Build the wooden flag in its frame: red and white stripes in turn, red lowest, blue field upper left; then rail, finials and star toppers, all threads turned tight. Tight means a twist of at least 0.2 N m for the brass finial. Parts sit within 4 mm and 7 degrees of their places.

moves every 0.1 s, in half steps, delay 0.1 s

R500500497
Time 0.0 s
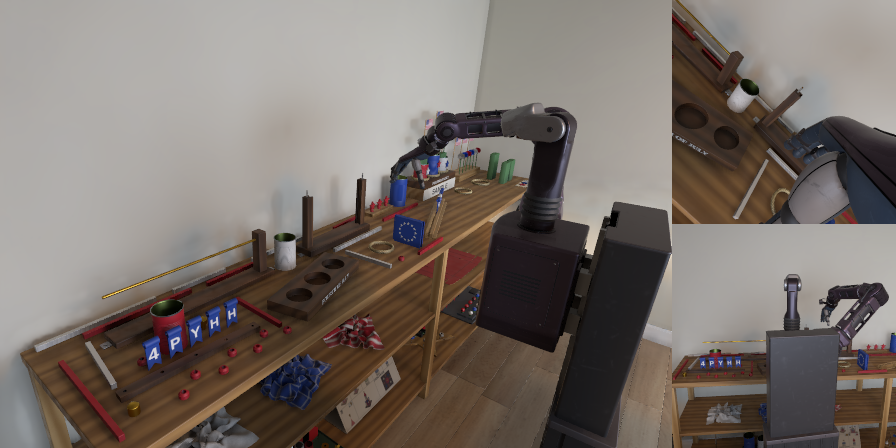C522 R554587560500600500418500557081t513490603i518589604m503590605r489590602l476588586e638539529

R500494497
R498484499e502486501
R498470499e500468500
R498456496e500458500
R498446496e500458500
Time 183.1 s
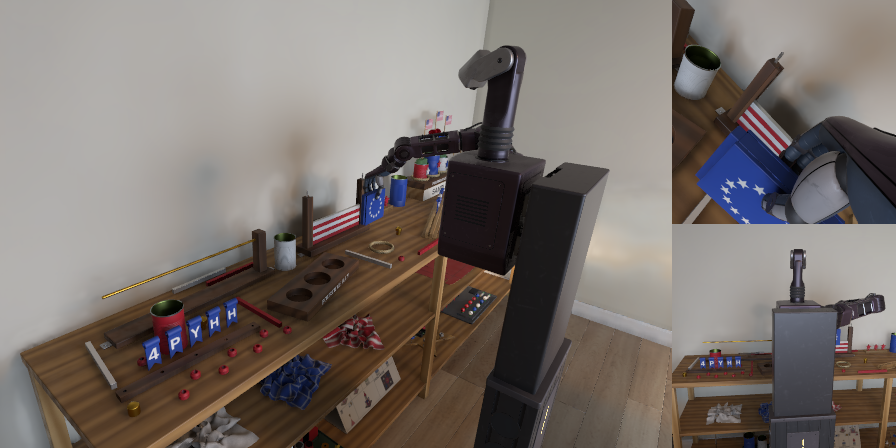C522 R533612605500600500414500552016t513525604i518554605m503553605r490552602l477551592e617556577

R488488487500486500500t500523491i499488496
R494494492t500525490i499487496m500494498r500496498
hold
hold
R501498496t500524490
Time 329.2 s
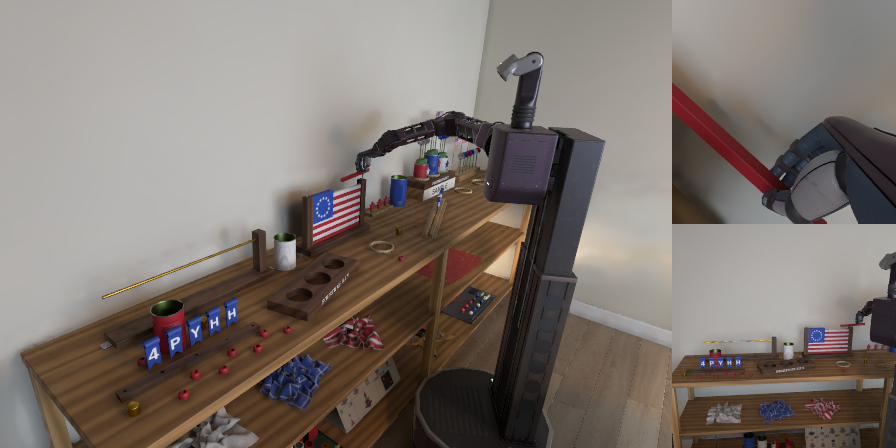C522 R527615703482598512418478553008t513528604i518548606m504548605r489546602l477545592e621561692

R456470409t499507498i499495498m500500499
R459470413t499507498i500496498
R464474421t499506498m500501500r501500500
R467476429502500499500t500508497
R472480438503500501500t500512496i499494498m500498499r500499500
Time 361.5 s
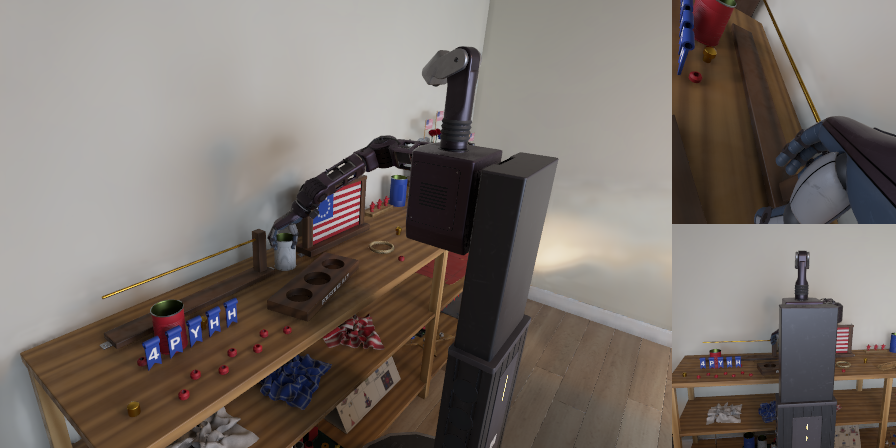C522 R462639553500600500401500490041t512513605i518566605m503566606r489566602l478568592e539570586

B500505504
B500517516
B501532530
B501542539
B501542538
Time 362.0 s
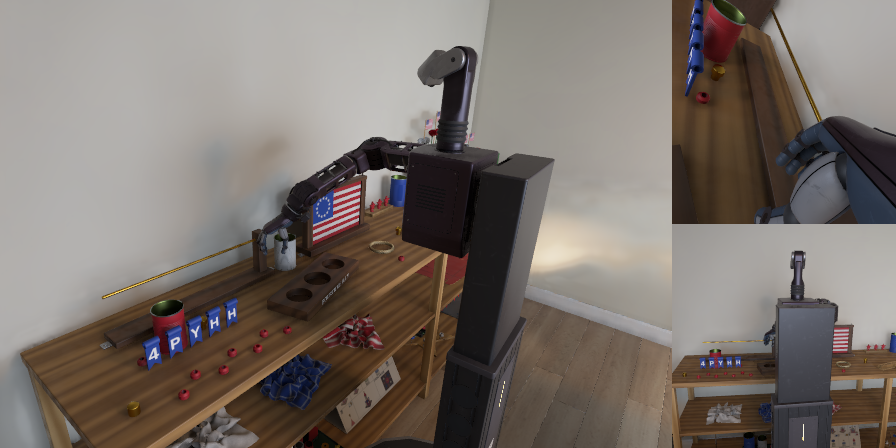C522 R452639539500600499401500484041t512513605i518566605m503566606r489566602l478568592e530570578

B500531529
B500515515
B501510511
B503521520
B505535532
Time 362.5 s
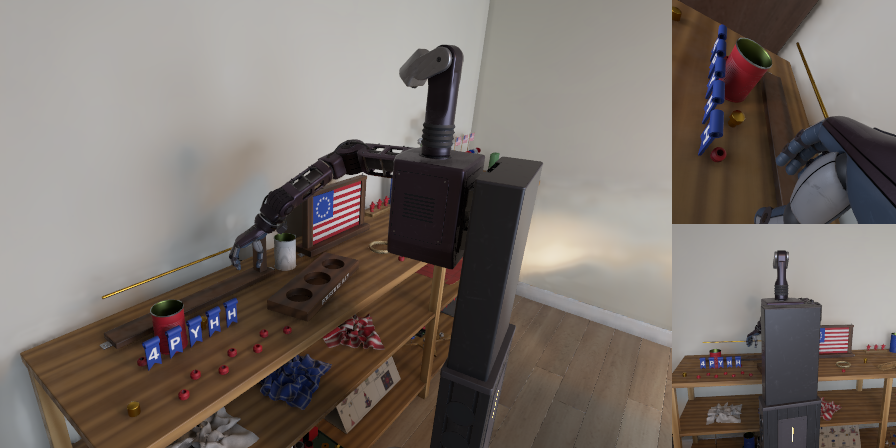C522 R440639518500600500403499475041t512513605i518566605m503566606r489566602l478568592e512570563

B506542538
B506539534
B504526523
hold
hold
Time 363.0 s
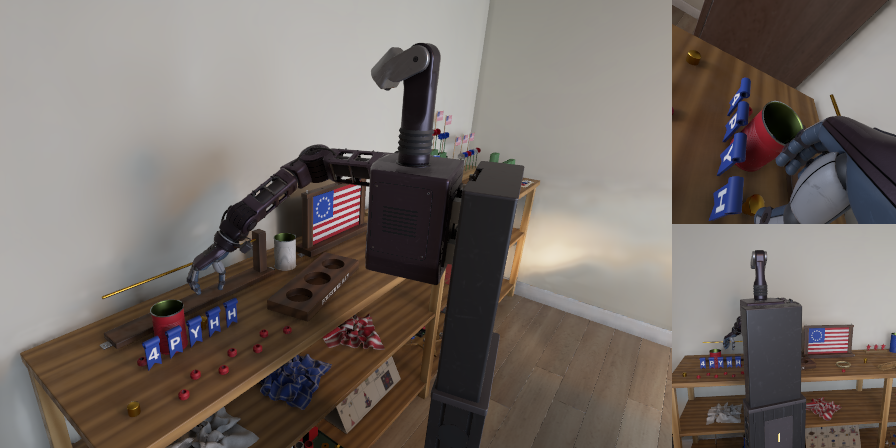C522 R421639486501600501407501465041t512513605i518566605m503566606r489566602l478568592e489570541

hold
hold
hold
hold
hold
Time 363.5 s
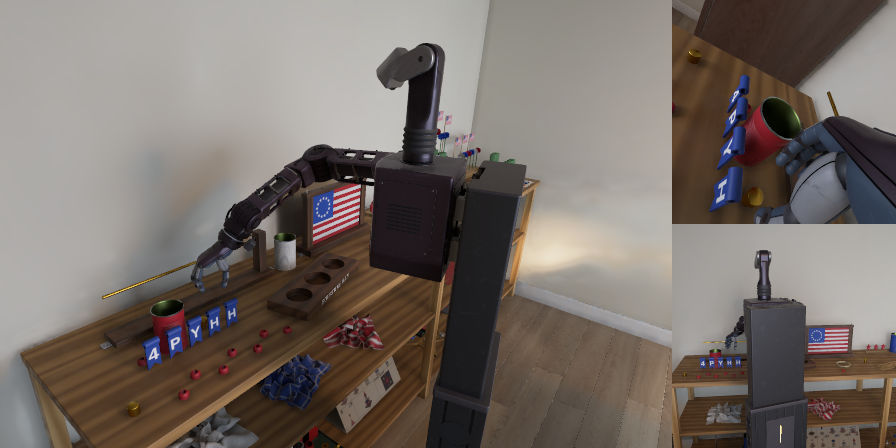C522 R423639489500600500406500465041t512513605i518566605m503566606r489566602l478568592e490570541

hold
hold
hold
R488510501
R477524506
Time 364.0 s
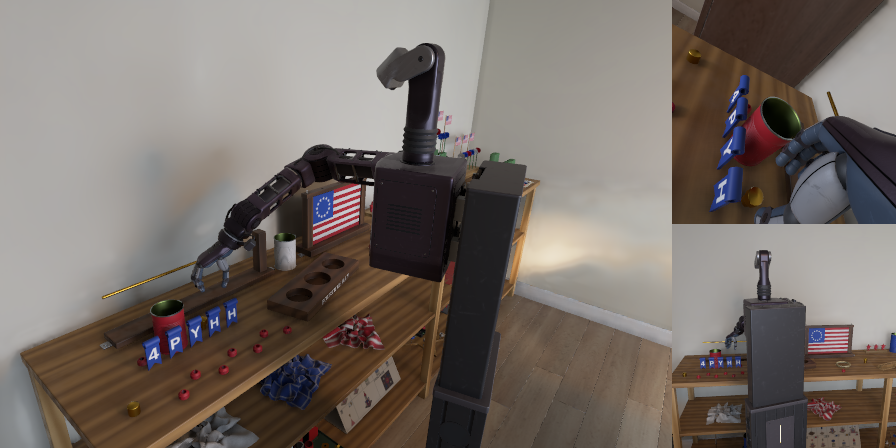C522 R423639489500600500406500465041t512513605i518566605m503566606r489566602l478568592e490570541

R471536508
R468542510
R471546508
R475548505
R482542502
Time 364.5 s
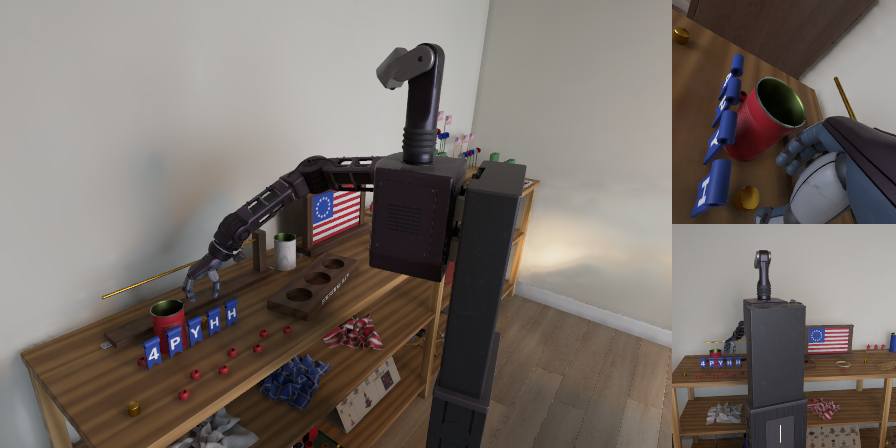C522 R415650492501600500406500465041t512513605i518566605m503566606r489566602l478568592e487576536

R492532498
R498518497
R501506497
hold
hold
hold
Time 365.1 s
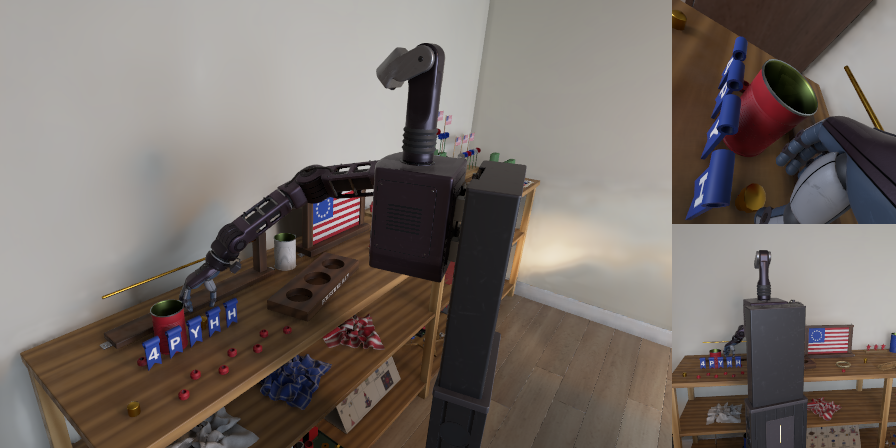C522 R413656492500600500406500465041t512513605i518566605m503566606r489566602l478568592e486582532

hold
R501514497
R502530499
R502540499e499522484
R500540500
R499532498
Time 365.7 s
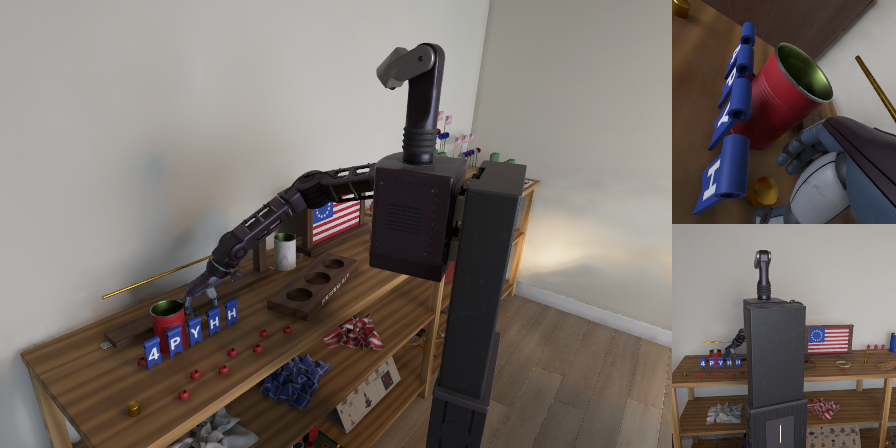C522 R413663492500600500406500465041t512513605i518566605m503566606r489566602l478568592e486586530

R501526497
R502512499501500502500
hold
R502500499
hold
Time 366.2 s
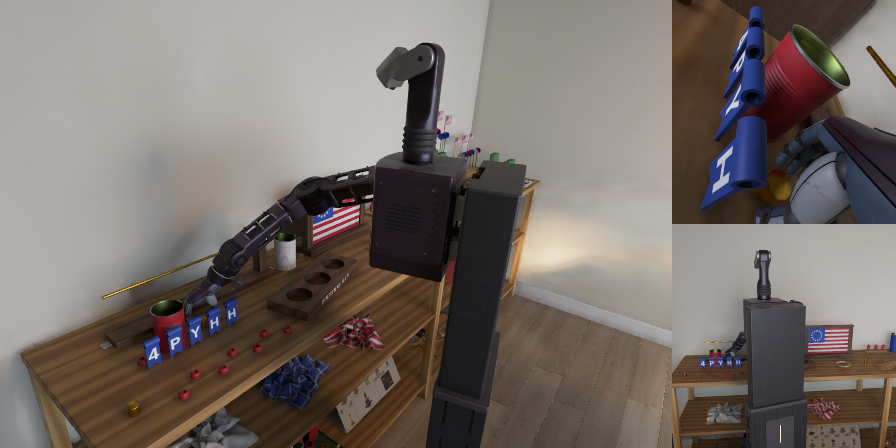C522 R413667493500600500406500465041t512513605i518566605m503566606r489566602l478568592e486589527

Rt500507500i500494500m500493500r500494500l499496500
Rt501505500i500497500m500498500l499494500
Rt501517497i500492499m500495499r500494500l500493499
Rt500505500i500495500m500494500r500495500l500494499
Rt500502500i500495500m500495500r500495500l500496500
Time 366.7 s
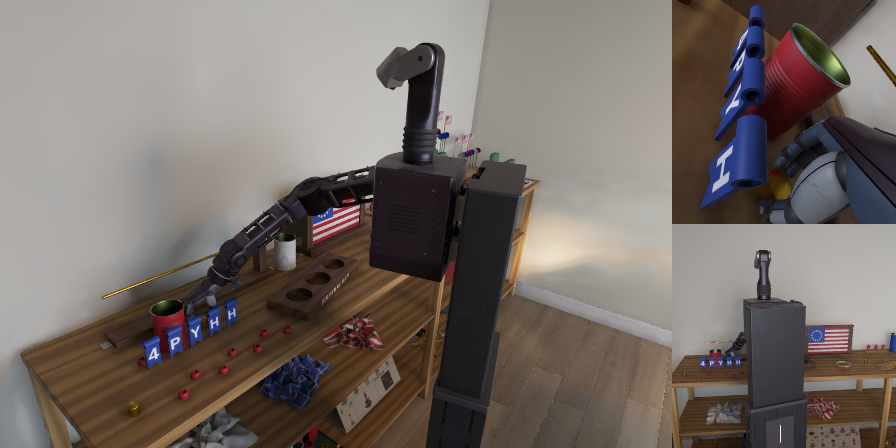C522 R413667493500600500406500465024t513523604i518559605m504561605r489560602l477561592e486589527

Rt500495501i500501500m500495500r500496500l500496500
Rt501511497i500495499m500498499r500496500l500496500
Rt503525491i499487496m500495497r500499500l500498500
R501496497t503528489i499485496m500494497r500498500l500499500
R502486499t502523491m500493497l500499500
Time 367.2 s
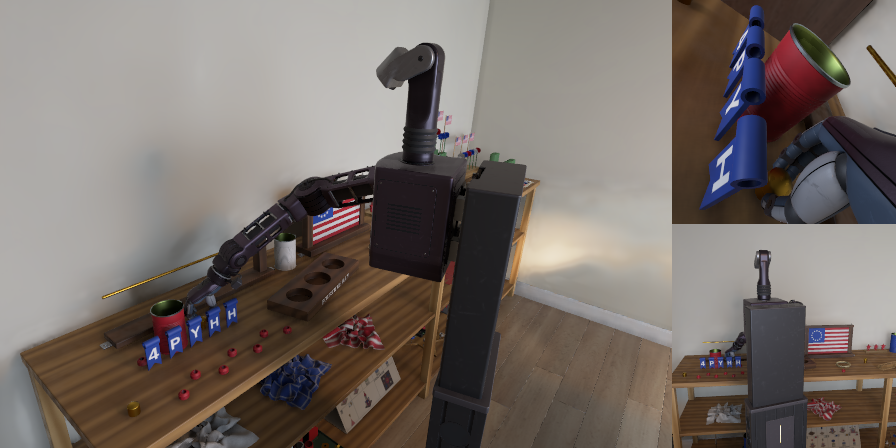C522 R413667493500600500406500465019t513525603i518558605m503557605r489554602l477556592e486589527

R504474502t502523491i500483495m501491497r500498500l500498500
R510468510r500498500
R516464520500502500500t502521492i499484495
R525462529
R529458536e519462550
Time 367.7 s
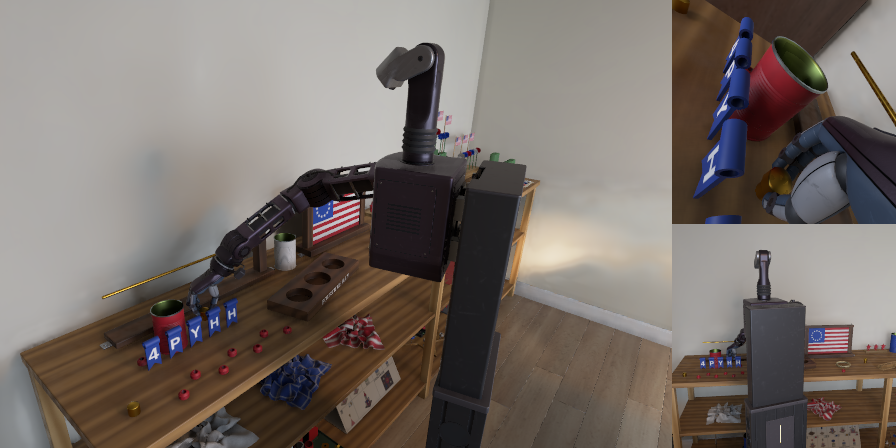C522 R415660496500600500406500466019t512526604i518557605m504557605r489552602l477554592e487585533

R534458542
R538456549500502500500t502519493i500486495m500492497
R544454557t502518494i500486496m500493498
R547450562500502500500t502517494i499487496
R551446567
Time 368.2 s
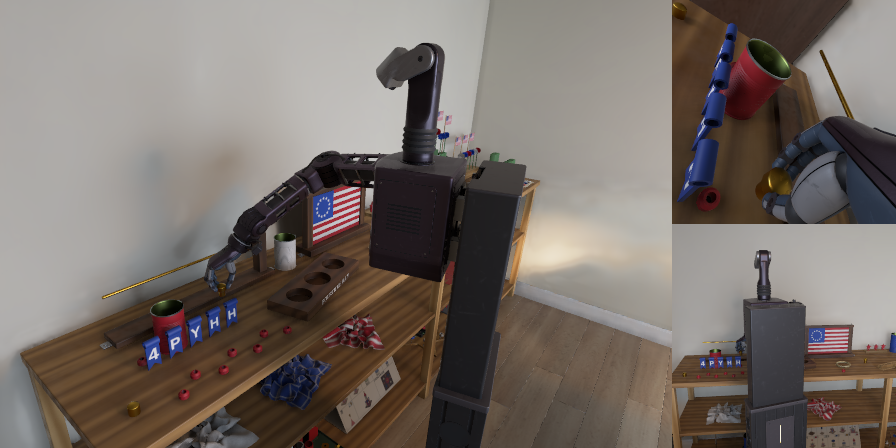C522 R425649510499600500406499467019t512525604i519557605m504556605r489551602l477554592e496576548

R551446567499502498500i499488497e558448553
R552444569501504497500t502516495
R553444570
R553444570t502515495
R551444572500502500500i499489497m500494498
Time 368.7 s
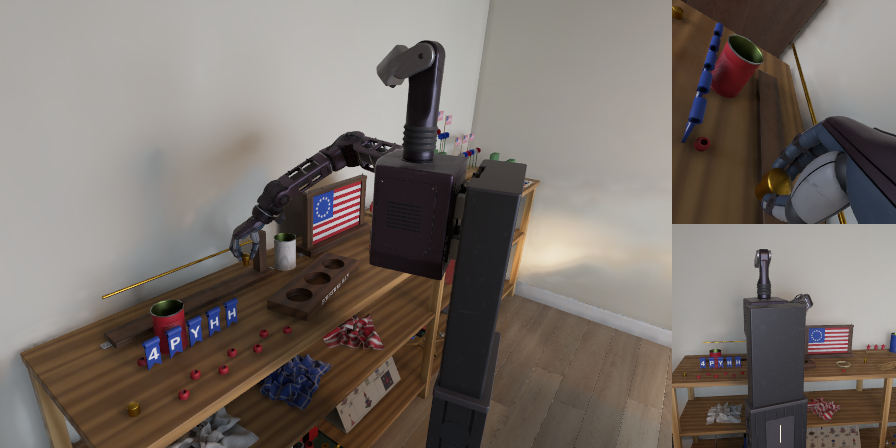C522 R439634529500600500405500469020t512525604i518557605m503556605r489551602l477554592e513563562

R551442572t502514496i499490497m500495498
R553442570500502500500
R552444569500502500500
R550444570501502497500t502515495
R550444570501502497500
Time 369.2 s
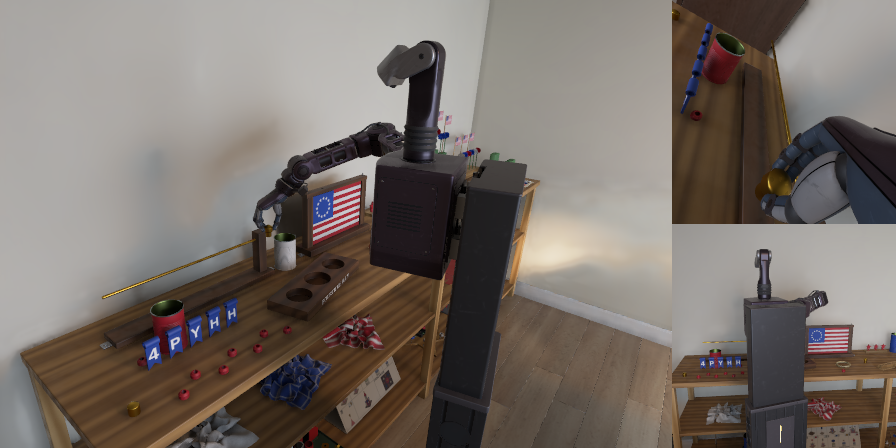C522 R453620548499600500404499471020t513524604i518557605m503556605r489551602l477554592e534557571

R548446567500502500500t502517495i499489497
R545450562500502500500t502518494i499488496
R539456553m500494498
R532462543502502499500
R525472534
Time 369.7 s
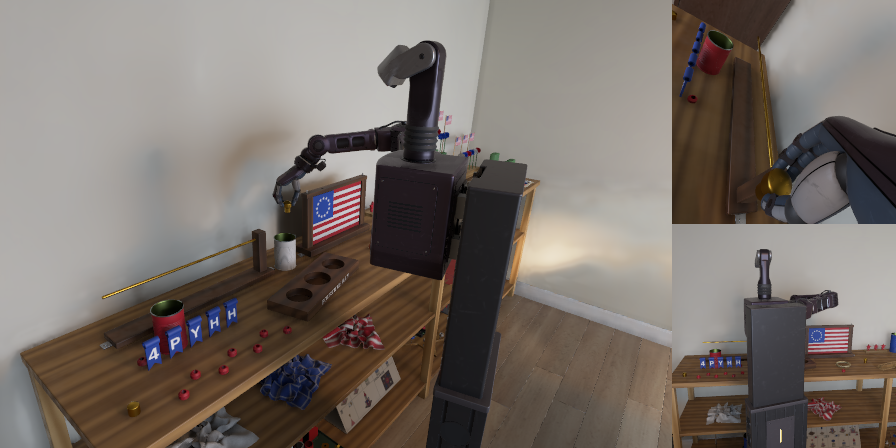C522 R464607565500600500404500472019t513524604i517557605m503556605r489551602l477554592e551557573

R515482519500502500500
hold
hold
hold
hold
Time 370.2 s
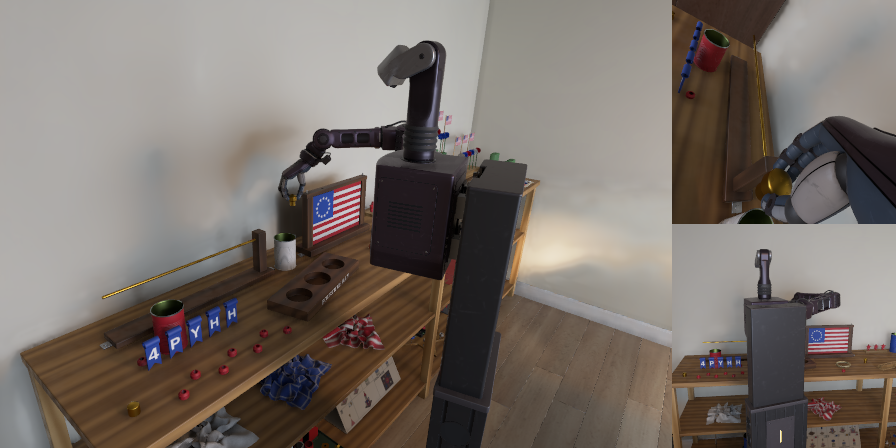C522 R467604569500600500404500473019t513524604i517557605m503555605r489551602l477554592e555557573

hold
R499500498
hold
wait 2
B499498501
B497492504
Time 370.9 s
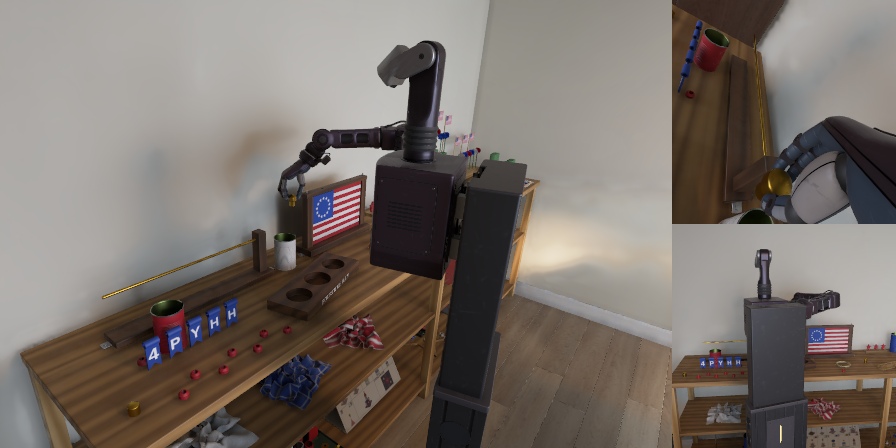C522 R467604569500600500404500473019t513524604i517557605m503555605r489551602l477554592e555557573

B493483509
B489473513
B486465517
B484459521
B482453524
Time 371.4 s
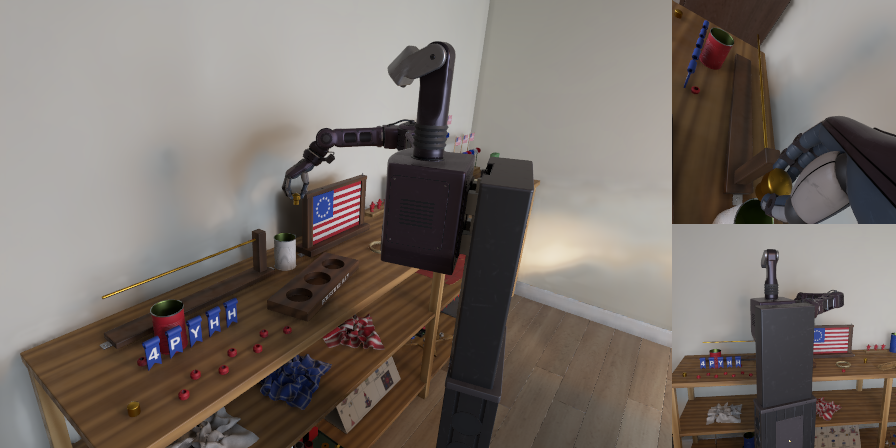C522 R471604574500600500405500470019t513524604i517557605m503555605r489551602l477554592e559557581

B481449526
B480446527
B479445528
B479444528
Rt501518494m501495498 B480447527
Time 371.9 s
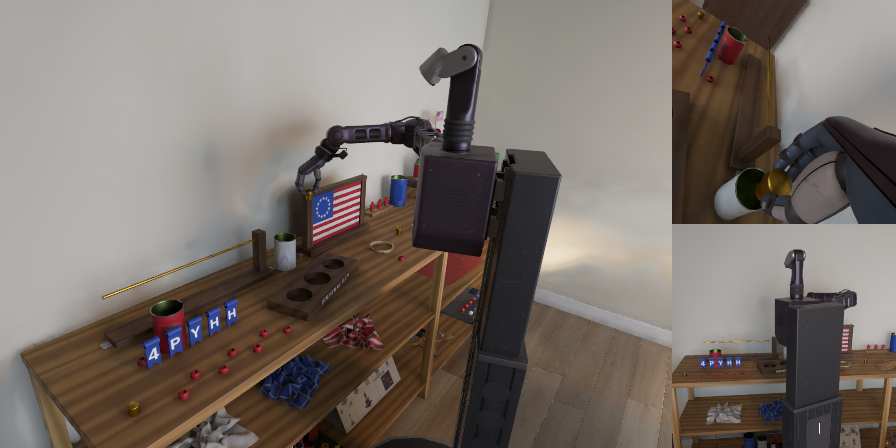C522 R480604587500600500408500460019t513524604i517557605m503555605r489551602l477554592e566557603

B480449526
B482454523
B484459520
B487467517
B490475513
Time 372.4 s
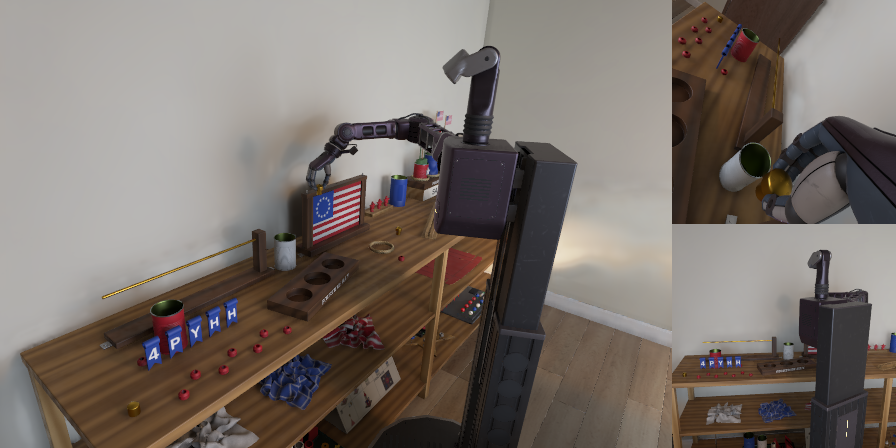C522 R488604601500600500412500452020t512524604i517557605m503556605r489551602l477554592e572557624

B494484508
B497493504
hold
hold
hold
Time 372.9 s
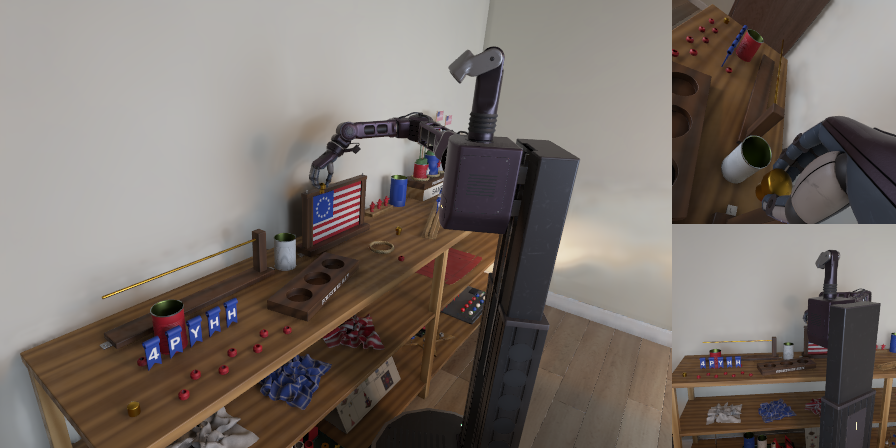C522 R489604604500600500414500449020t512524604i517557605m503556605r489551602l477554592e573557630

hold
R489496512
R473490520499500498500
R462488524499500496500
R459490527499500496500
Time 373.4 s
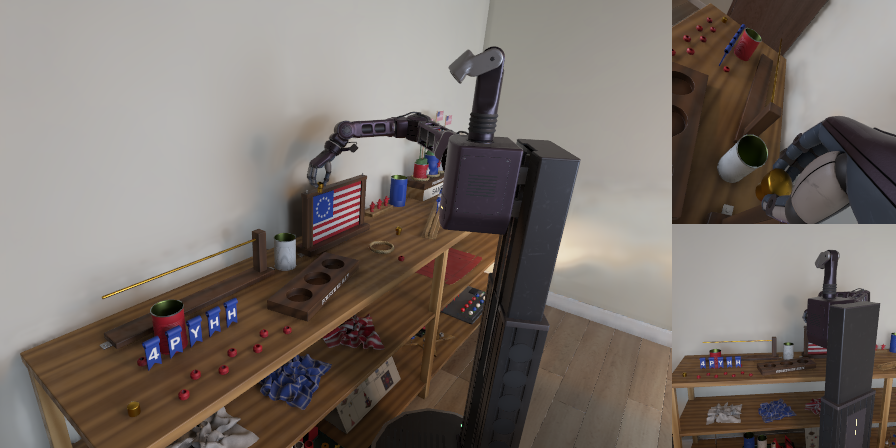C522 R487603607500600500414500450020t512524604i517557605m503556605r489551602l477554592e571557629

R461492529499500496500
R465494527
R474500522502500499500
R482502515502500499500
R491500505
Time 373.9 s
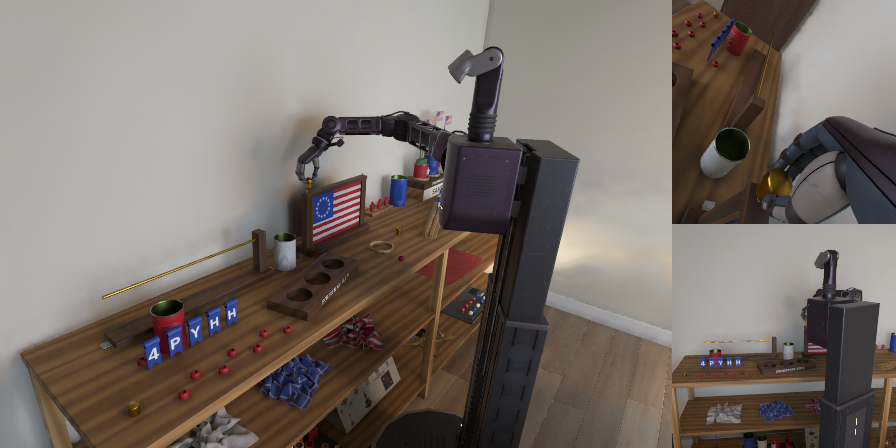C522 R477602614503600498414502449020t512524604i517557605m503556605r489551602l477554592e560556626

R497498499
hold
hold
hold
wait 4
R503504497499500498500
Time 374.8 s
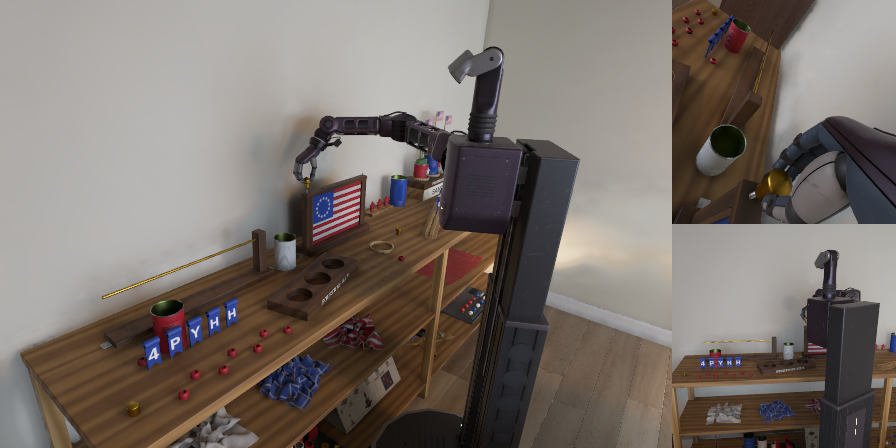C522 R475602615504600499414503449020t512524604i517557605m503556605r489551602l477554592e558556625

R504510494499500496500
R503510497
R502506499
R500502500
R499500496
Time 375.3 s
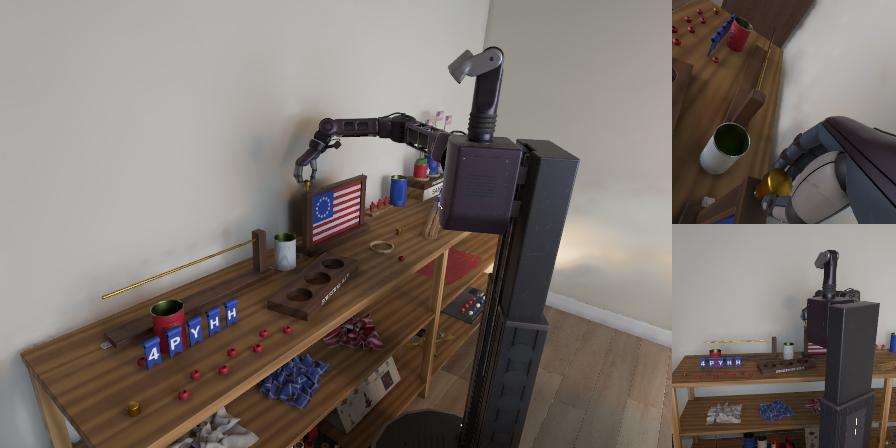C522 R475605615505600498414504449020t512524604i517557605m503556605r489551602l477554592e558557625

R500498494
R501498491
R504498494
R506500498
R504500501
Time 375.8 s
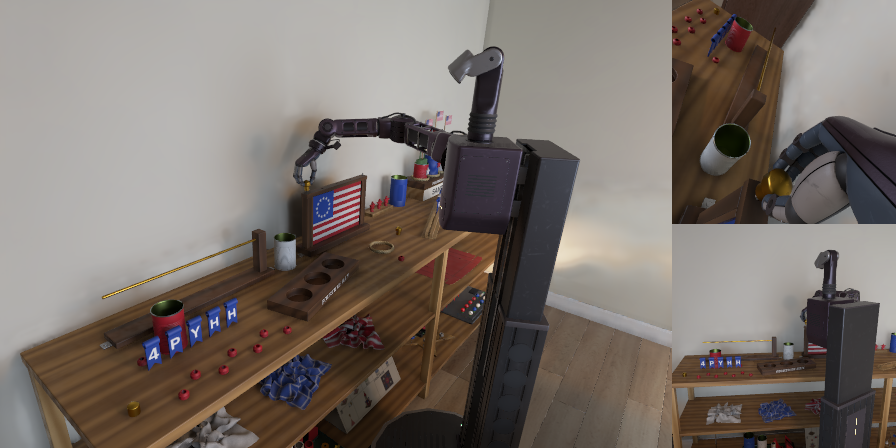C522 R475605615505600498414504449020t512524604i517557605m503556605r489551602l477554592e558557625

R503500501t503518494i500487496
hold
R501500496
R501504496
R501508496
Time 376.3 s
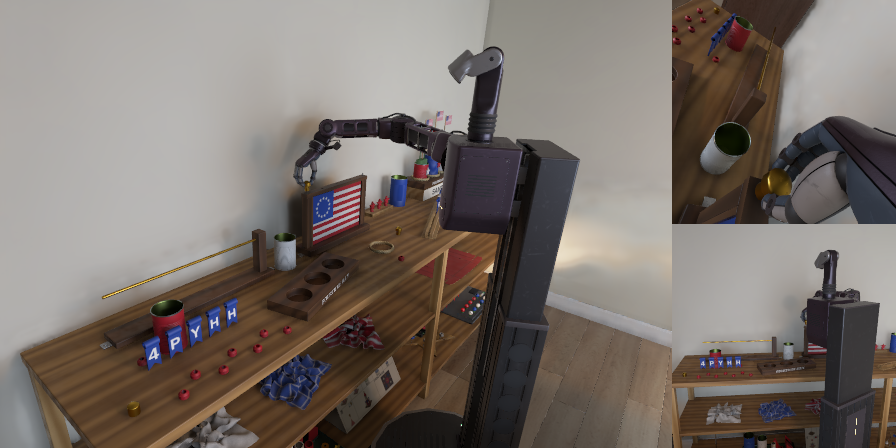C522 R475606615505600498414504449019t512524604i518557605m503556605r489551602l477554592e558558625

hold
R501500497
Ri499488496m500496499
hold
R501496497502504499500
R502498495504524505500e520484508
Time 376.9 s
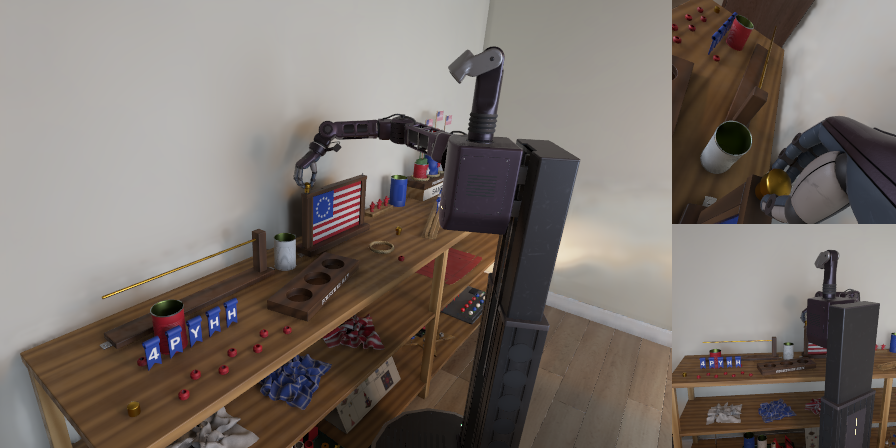C522 R475607615505600498414504450019t513524604i518556605m503555605r489551602l477554592e558558625

R502498495506546511500t502517494i499489496m501497499
R504496494503568508500
R502498493501582504500
R500498494500592500500t504518495m500495499e502490499
R498498494500596500500t505521493i499487496m500494498
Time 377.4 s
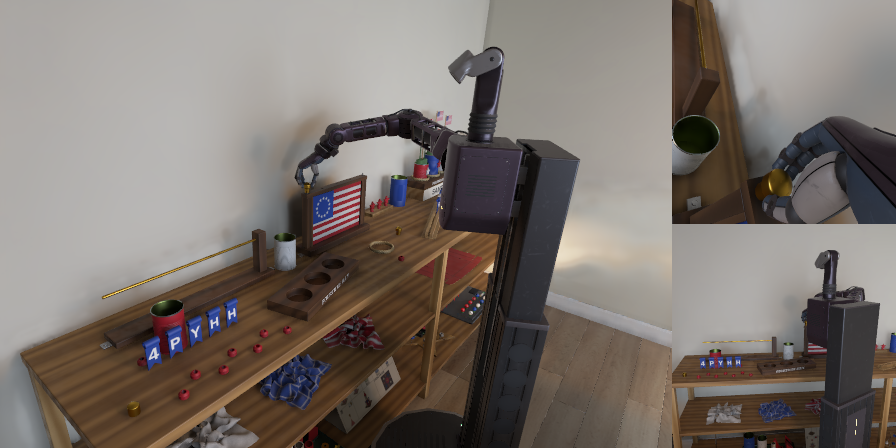C522 R476607615500600500400500502020t511524604i518556605m504556605r489551602l477554592e564553627

R497498497500602500500
R497498497500604500500e446484473
R497498497500606500500t505519493i499488496e435474461
R497498497500606500500t505518494m500495499e424460446
R497496499502580499500i499489497m500496499e440456449
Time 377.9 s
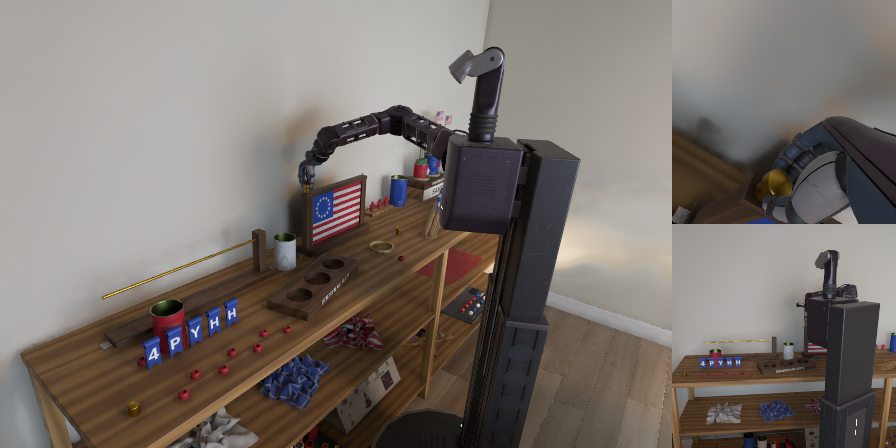C522 R475607615500600499442501581019t511524604i518556605m503556605r489551602l477554592e554550621

R499496498502538499500
Rt506517494
Rt506516495i499490497
Rt505514496
R499498498501496497500t502507498i499496499m500499499
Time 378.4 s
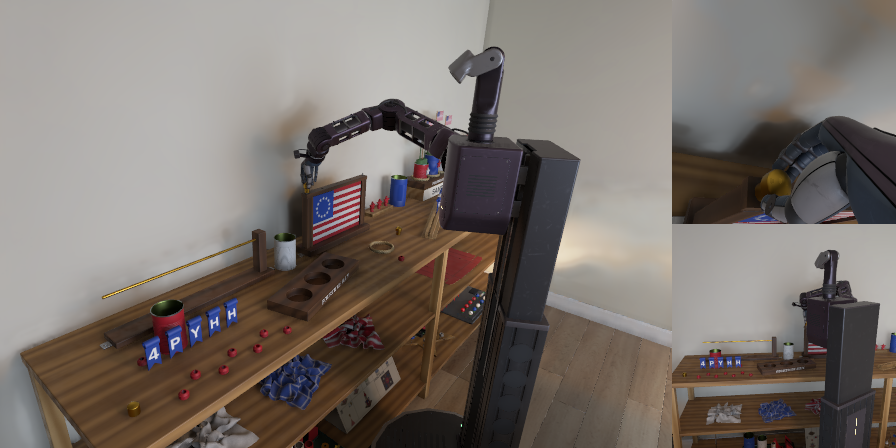C522 R475607615499600500465500594020t512524604i518556605m503555605r489551602l477554592e546544615

R499500496499490498500t499500500i501500500m500501500
R499500498494464496500t499498500i501502500m500503500r500503500l500503500
R499500498486424490500t500496500i500504500m500505500r500505500l500505500
R500500500482400485500t500494500i500506500m500505500r500509500l500509500e548514534
R500498500485394482500t501495500i499503500r500508500
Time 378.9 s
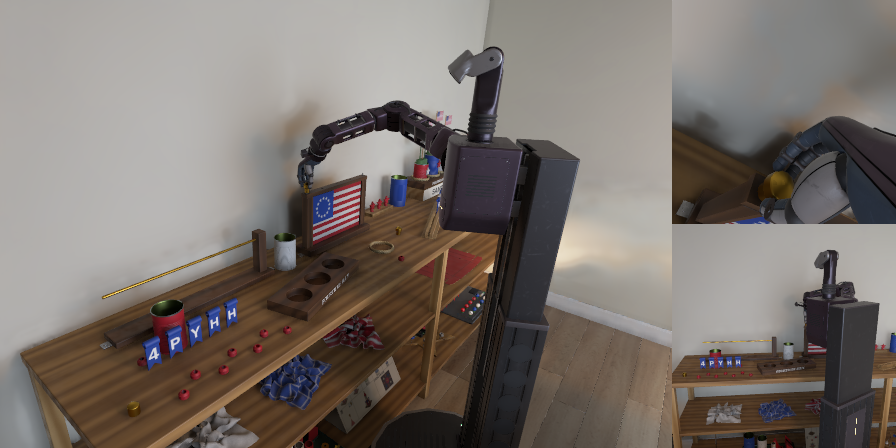C522 R475607614506600494432508573027t512520604i518559605m503560605r489555602l477558592e551546619

R499498496488394479500t501498500m500501500
R498500494493394475500
R497500492498392475500l500501500
R499500492502390476500
R501500491507388478500e448516467
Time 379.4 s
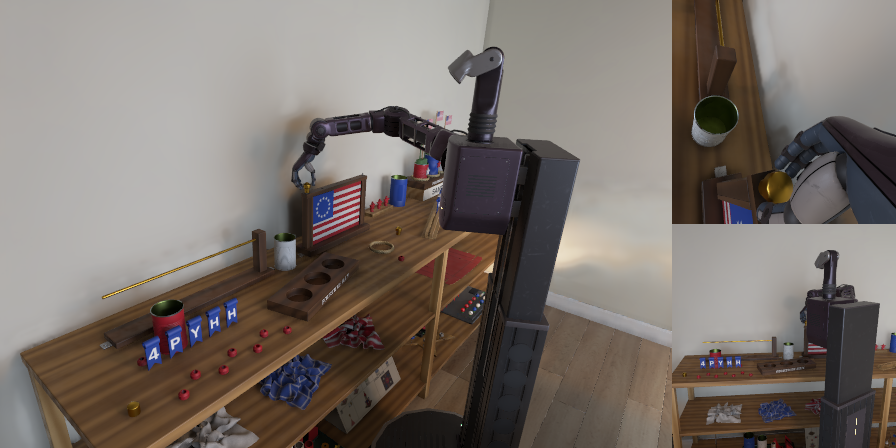C522 R475607614530595505406531485032t513517604i517561605m503562605r489562602l477564592e551551620

R506500492511388483500e452504466
R508500493509390488500e461494467
R509498495505390496500e472486474
R509498497502390499500e480488480
R510498499503390501500e483482481
